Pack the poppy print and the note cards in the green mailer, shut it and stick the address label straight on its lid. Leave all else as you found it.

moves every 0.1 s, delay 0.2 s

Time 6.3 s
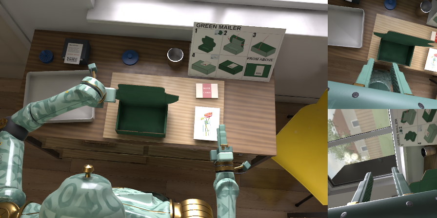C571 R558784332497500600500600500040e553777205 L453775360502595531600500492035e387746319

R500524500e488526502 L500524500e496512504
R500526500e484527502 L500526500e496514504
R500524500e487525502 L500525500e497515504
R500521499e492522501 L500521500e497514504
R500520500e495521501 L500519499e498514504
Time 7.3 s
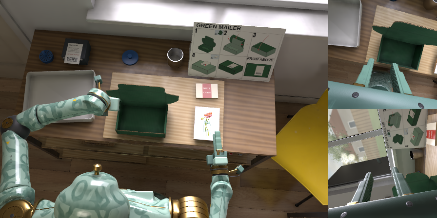C571 R558809332497501600500600499040e544804207 L453800360502595531600500492035e382761324

R499521500e493521502 L500521500e499516505
R500521500e493521502 L500521499e499515505
R500520500e494520502 L500519500e499515506
R500519499e496519501 L500519500e499515506
R500521500e494520502 L500521499e499516506
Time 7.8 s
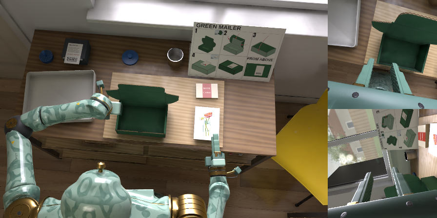C571 R558820332497501600500600499040e540815208 L452811360502595531600500493035e381770326

R500521500e493520502 L500520500e499516506
R500521500e492520503 L499521500e499517506
R500520500e493519502 L499520500e499516506
R500519500e494518502 L500519500e499515506
R500518499e495517502 L500518500e499514507
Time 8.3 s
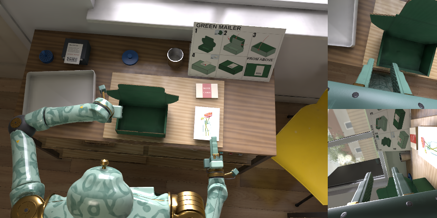C571 R558831332497501600500600499040e537824209 L452822360503595531600500492035e380777329

R500519500e494518502 L500519499e499515507
R500520500e493519503 L500520500e499515507
R500519500e492519503 L500520500e499515507
R500520500e492519503 L500520499e499515507
R500519500e493518503 L500519499499500500500e499514508
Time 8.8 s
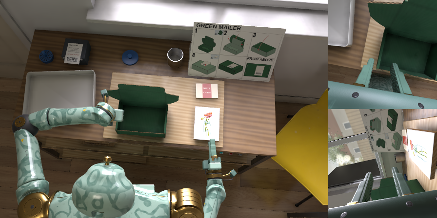C571 R558841332497501600500600499040e534834210 L452832360503595531600500492035e380785332

R500521499e492518503 L500520500e500514508
R500520499e493518503 L500520500e500514508
R500520500e492518504 L500520499e499513508
R499518500e493517504 L499518499e499511508
R500517500e494516503 L499516500e500510508
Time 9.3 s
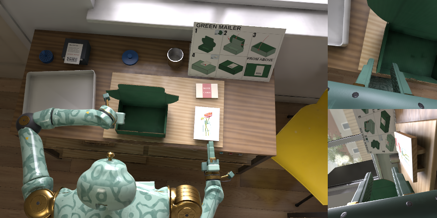C571 R558853332497501600500600499040e529846213 L453844360503595530600500492035e379794337

R500514499e495515502 L500514500e500508509
R500511499e496513502 L500511499501500500500e501504508
R500507500e497508502 L500507499e501499505
R500503500501500500500e497504502 Le501495502
R500500499
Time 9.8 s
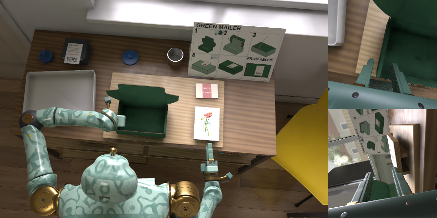C571 R558861332497501600500600499040e527852213 L452852360503595531600500492035e379797341

hold
hold
hold
R499504503499502500500 L500504501
R498508507498503500500 L500510504
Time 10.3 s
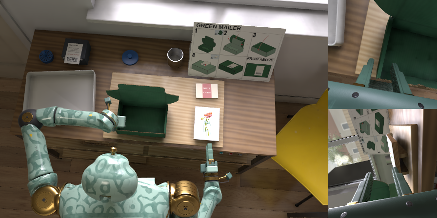C571 R558861332497500600500600500040e526853214 L452852360503595531600500492035e379796341

R497513513496505500500 L501518509
R497517518495507500500 L501524512500500501500
R497514520496506500500 L501528512
R498508519498504500500e524506509 L501529510
R500503517e518507511 L501526508
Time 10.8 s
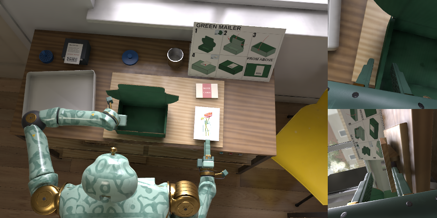C571 R557868340506506600500600494040e531856217 L453863365502595530600501492035e380804341

R501500514e509508511 L501522507
R501500509e501507509 L500515505
R501501505e496506507 L500510502
R500500502e496503504
Re498501501
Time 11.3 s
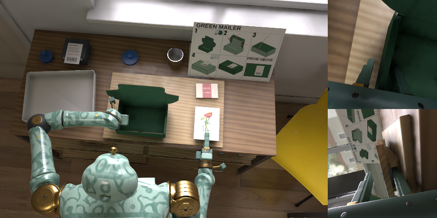C571 R557869346507507600500600493040e536859221 L453873368501595531600501492035e381811341

hold
R500500500500500500460 L500500500500500500474
hold
hold
hold
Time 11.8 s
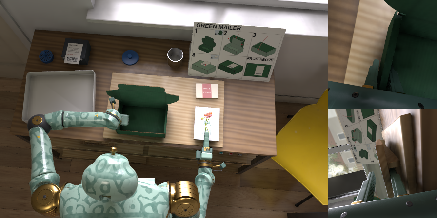C571 R557869347507507599499600493015e535860222 L453873368502595531600501492009e381812341

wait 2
R499497500499496500500e515495498
R498493500499491501500e534489496
R496488500499484501500e546485497
R494484500499478501500e544486502
R491481498500473501500e535490507
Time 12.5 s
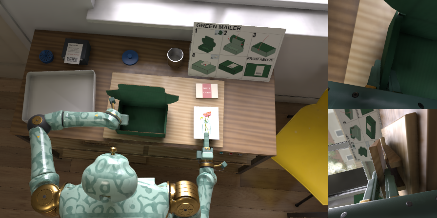C571 R556867347498508600499600492011e547856221 L453874368502595531600501492010e381812341

R490480495501471501500
R491479493502472501500
R491480492502472500500
R488480493502470499500
R483479495501470499500
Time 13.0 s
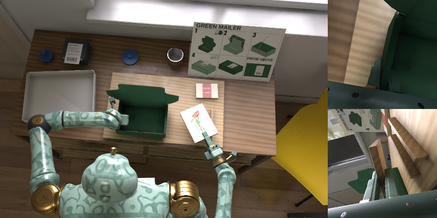C571 R552857344449508586502600492011e567849228 L453874368502595531600501492009e381812341

R475481499499473497500
R466483504498477494500
R455483510497479490500
R448483513497479488500
R453485512497482489500
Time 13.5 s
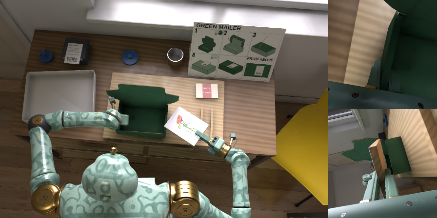C571 R541848344417512554511599494011e584842242 L453874368502595531600501492009e381812341

R463488510497486492500
R468490510498488493500
R472492514498489493500e502495547
R477495520497491494500e488517547
R479497525497491495500e480526548
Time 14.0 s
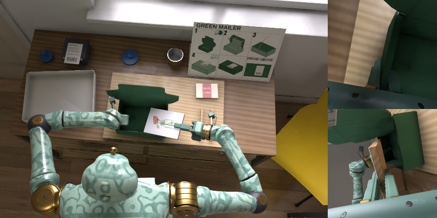C571 R516841350408533522532594496011e598827275 L453874368502595531600501492009e381812341

R482499524498492496500
R487500521498495498500
R493500514499498499500
hold
hold
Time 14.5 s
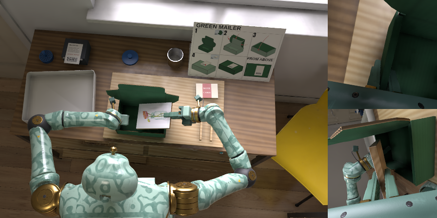C571 R507841361409540508540591496011e590835294 L453874368502595531600501492009e381812341

R500499499
hold
R499500500
R496503500500500500500
R491508500500500499500
R483515501500500497500
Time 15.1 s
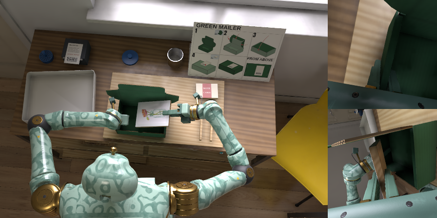C571 R507841363409541507541591497011e588835296 L453874368502595531600501492009e381812341

R477520502500500496500
R476521503500500496500
R478520502500500497500
R482517501500500497500
R485514501500500498500
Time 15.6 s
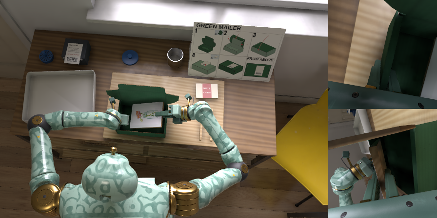C571 R496851364412547507547588496011e582841301 L453874368502595531600501492009e381812341

R488511501500500499500
R490509500499500499510
R493504500499500498503
R496500500500500497516
R497500499500500495500
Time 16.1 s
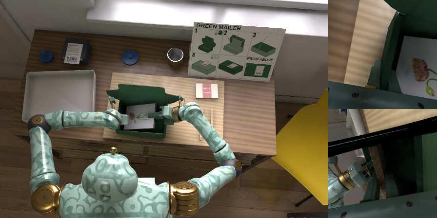C571 R489858364414550506550587496013e578844303 L453874368502595531600501492009e381812341

R498502499500500492523
R500505500499500487500
R501507500498500484510
R501509499498500483500
R501510499499500482508
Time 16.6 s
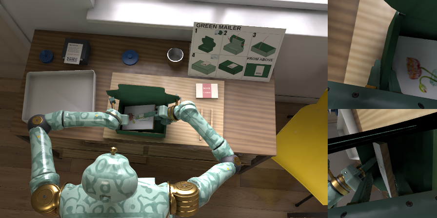C571 R488860365423564506563577495051e577840309 L453874368502595531600501492009e381812341

R501511500499500482500
R501512500498500483508
R501513499498500483500e487494518
R501513499499500483504
R500514499499500483500
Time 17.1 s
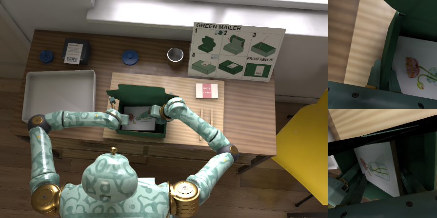C571 R489865365445583504583555493067e574835318 L453874368502595531600501492009e381812341

R501512499499500484500
R502503500499500489500
R503494499499500494500
R503489499
R503488499
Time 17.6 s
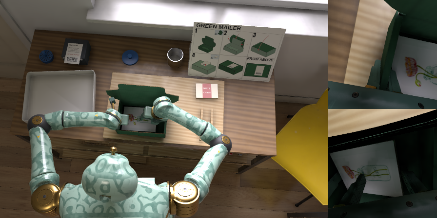C571 R490871365471596502595529492072e567831326 L453874368502595531600501492009e381812341

R502492499
hold
hold
R500498500
R502491499
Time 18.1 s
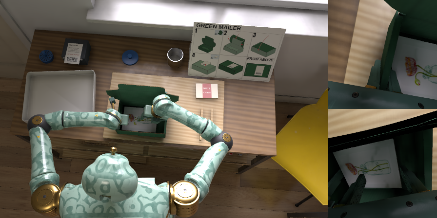C571 R491867364473596502596527492071e567828328 L453874368502595531600501492009e381812341

R505482499 L500499499500500500516
R509472499500499500500
R513465498501497500505
R518468497503492501500 L500494498
R524477497505486501507e517492488 L500486496
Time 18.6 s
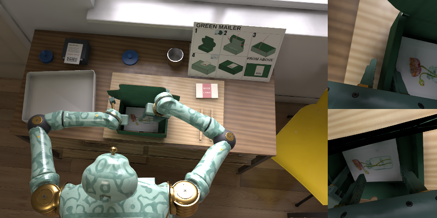C571 R494858364473596502596527493073e570823328 L453873368502595531600501492025e381812341

R530486497508479501500e520501481 L500475492
R534494496509474502506 L499466489
R535499496510472502500 L497465490500503500500
R534501496510473502507 L495469492501507500505
R534503497510472501500 L491478498502515499500
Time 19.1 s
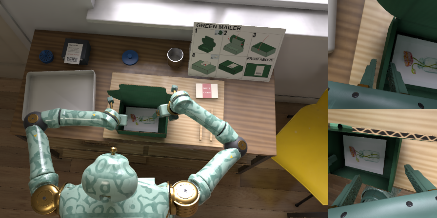C571 R511849363468594504589529536090e582820317 L453860364503595531600500491025e379802341

R535503498510471501506 L488487503502523498509
R536504503510472501500 L486493506503527498500
R535505509510474501500e507507485 L486494507503528498504
R533507516509477501500 L486495507503528498500
R530509523507479500500 L486496507503529497500
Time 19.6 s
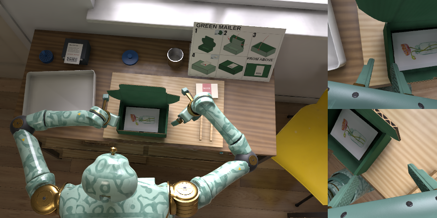C571 R530851364462592504558521579103e590822305 L446852365518593531588499452038e366804335

R529511533507482499500 L486496507503529496500
R529513541507483499503 L487498507503528496500
R531514547507483499500 L489500508503527496500
R532515550507483499500 L490501509503528495500
R530515548507484499500 L489502509502528494500
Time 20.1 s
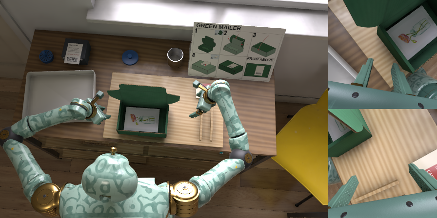C571 R545857380460592501529511595106e586826310 L440851369536591522556499417038e355810327

R528514544507485498500 L489503508502527494500
R520510533506488498500 L490502508502526494500
R513506522504492498500 L490502507502525495500
R507502512 L492501505502519496500
L495500503502512497500
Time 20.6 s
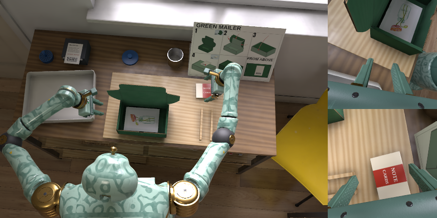C571 R559864401460591500502502600106e568822330 L434853374552586503508498400038e353815323

R500499501 L498500501501506499500
hold
hold
hold
hold
hold
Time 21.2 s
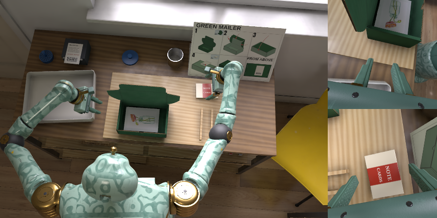C571 R560865404461592500501500600106e565819333 L432853375554584496492500400038e354817324

hold
R499498499
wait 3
R501504499500500500497
R501508499500500500490
R501514499
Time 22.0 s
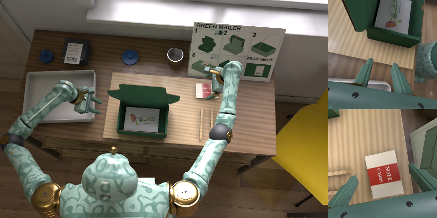C571 R560864404461592500501500600106e565819333 L432853375554584496493500400038e354817324

R502519499
R502519499
R501515500
R500510500
R500505500
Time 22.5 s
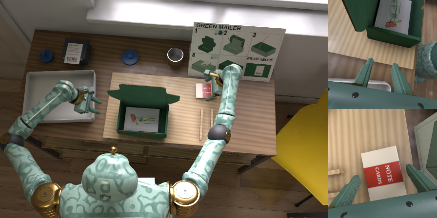C571 R560873403461592500501500600096e563822333 L432853375554584496493500400038e354817324

hold
hold
R500499499500500500478
hold
hold
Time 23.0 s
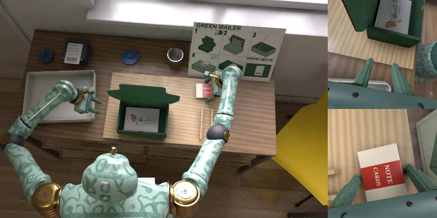C571 R560875403461592500501500600096e563822333 L432853375554584496493500400038e354817324

hold
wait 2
R500493498
R499485495
R496476488500501500500
R493469479
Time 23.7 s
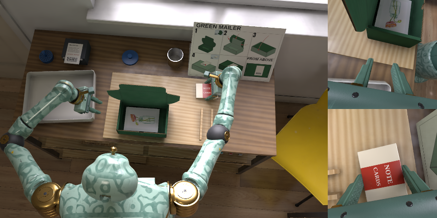C571 R560874403461592500501500600077e564822333 L432853375554584496493500400038e354817324

R487471467500501501500
R480477456500501501500
R475481449499501501500
R472481444499501501500
R469481444499502501500
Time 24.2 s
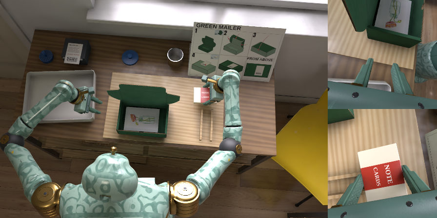C571 R554860387462593503504499600077e582829314 L432853375554584496493500400038e354817324

R467482448
R462486459498501501500e510495484
R455490471
R447494485499501501500
R440497496
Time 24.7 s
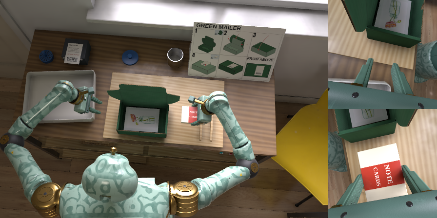C571 R536852362462592503507500600077e591826301 L432853375554584496493500400038e354816324

R436499503e468515538
R435499506e461515540
R436499507e458511538
R438500507e457508535
R450500505e464506526 L500500499
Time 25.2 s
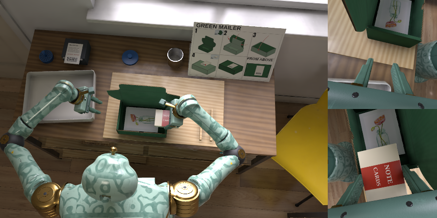C571 R503851361462592503508500600077e573832320 L432853375554584496493500400038e354816324

R466499504
R483498502
R494499500500500501500
hold
hold
